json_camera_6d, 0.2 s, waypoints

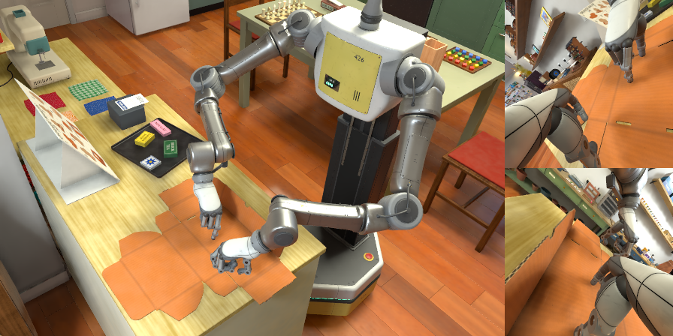R -137 182 1405, -18 77 61, 41 62 -67, 55, tips 11 2 133, 13 99 135, 7 47 78, -11 44 70. L -64 292 1251, -18 81 56, 98 18 5, 26, tips 15 -22 122, 17 -80 124, 7 -47 80, -11 -43 72. Camera 1096, 4 -74 -67
{"right": {"position": [-0.137, 0.182, 1.405], "rotation": [0.895, -0.128, 0.427, 0.409, 0.619, -0.671], "gripper": 0.055, "thumb": [0.011, 0.002, 0.133], "index": [0.013, 0.099, 0.135], "middle": [0.007, 0.047, 0.078], "ring": [-0.011, 0.044, 0.070]}, "left": {"position": [-0.064, 0.292, 1.251], "rotation": [0.056, -0.562, 0.825, 0.983, 0.177, 0.055], "gripper": 0.026, "thumb": [0.015, -0.022, 0.122], "index": [0.017, -0.080, 0.124], "middle": [0.007, -0.047, 0.080], "ring": [-0.011, -0.043, 0.072]}}

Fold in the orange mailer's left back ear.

{"right": {"position": [-0.137, 0.194, 1.422], "rotation": [0.896, -0.146, 0.419, 0.412, 0.625, -0.663], "gripper": 0.052, "thumb": [0.011, 0.004, 0.134], "index": [0.016, 0.098, 0.135], "middle": [0.007, 0.047, 0.078], "ring": [-0.011, 0.044, 0.070]}, "left": {"position": [-0.071, 0.321, 1.231], "rotation": [0.208, -0.542, 0.814, 0.958, 0.281, -0.058], "gripper": 0.026, "thumb": [0.015, -0.022, 0.122], "index": [0.017, -0.081, 0.123], "middle": [0.007, -0.047, 0.081], "ring": [-0.011, -0.043, 0.072]}}
